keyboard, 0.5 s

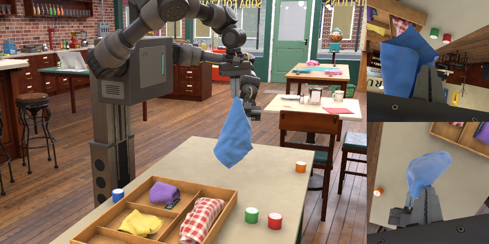R 194 263 1354, 5 100 -1, -98 5 -18, 2. L 256 421 1415, -15 52 -84, 98 0 -18, 2. Base. Camera 657, 0 26 96, 100 0 0

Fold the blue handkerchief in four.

R> a14 f26 q18 j2 x1 L> a6 r19 w49 i17 e4 l4 x2
